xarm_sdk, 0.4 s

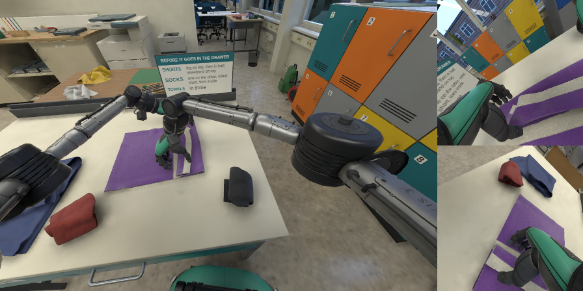R 462 186 821, 5 -28 -96, -22 93 -28, 64, tips 15 8 125, 21 86 126, 4 87 126, -14 85 123, -29 86 110. L 662 225 820, 10 -20 -97, -43 87 -22, 62, tips 15 -7 125, 21 -86 126, 4 -84 126, -14 -86 123, -29 -84 111. Base. Head 6 36. Camera 171 9 1233, 68 8 -73, 10 -100 -2
right.set_servo_cartesian([461.8, 186.4, 821.4, -163.6, -0.6, -167.1])
right.set_gripper_position(563)
right.move_thumb(15.2, 7.5, 124.8)
right.move_index(20.8, 85.7, 126.2)
right.move_middle(3.6, 86.6, 125.7)
right.move_ring(-13.9, 85.1, 123.2)
right.move_little(-28.8, 86.5, 110.2)
left.set_servo_cartesian([661.9, 224.5, 819.8, -167.1, -0.1, -153.5])
left.set_gripper_position(553)
left.move_thumb(15.2, -7.5, 125.0)
left.move_index(21.2, -86.2, 126.1)
left.move_middle(4.1, -83.5, 125.9)
left.move_ring(-14.2, -86.1, 122.9)
left.move_little(-28.7, -83.6, 110.9)
base.move(0.0, 0.0, 0.0)
head.move(5.7, 35.5)

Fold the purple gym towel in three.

right.set_servo_cartesian([462.3, 184.4, 821.2, -166.3, -0.5, -167.1])
right.set_gripper_position(638)
right.move_thumb(15.0, 3.7, 124.3)
right.move_index(21.1, 90.8, 124.9)
right.move_middle(4.4, 90.8, 125.3)
right.move_ring(-12.8, 90.9, 121.7)
right.move_little(-27.9, 91.5, 108.2)
left.set_servo_cartesian([662.6, 221.7, 820.1, -169.3, -0.1, -153.4])
left.set_gripper_position(638)
left.move_thumb(14.8, -2.8, 124.3)
left.move_index(20.5, -90.7, 125.0)
left.move_middle(3.9, -90.3, 125.2)
left.move_ring(-12.5, -90.7, 121.4)
left.move_little(-27.6, -91.6, 108.6)
base.move(0.1, 0.0, 0.0)
head.move(5.5, 35.6)
